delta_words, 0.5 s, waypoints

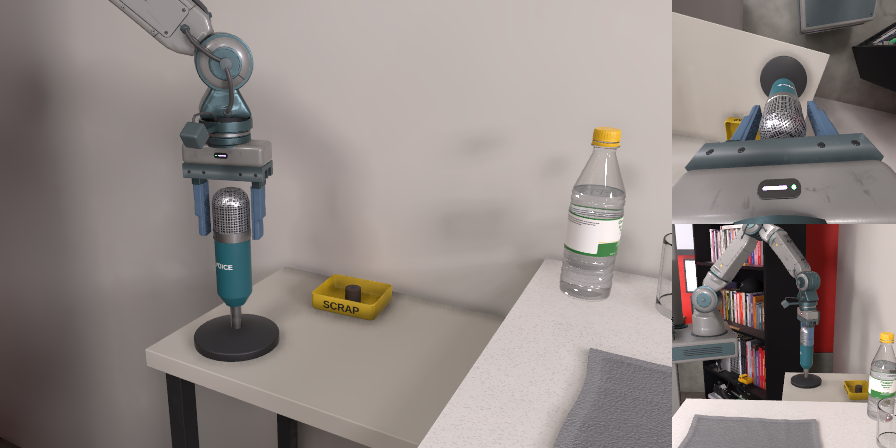R -143 285 827, 0 100 0, -98 0 20, 66. Camera 1260, 0 32 95, 100 -1 0

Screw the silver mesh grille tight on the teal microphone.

R up 17 tipaway 0 open 4
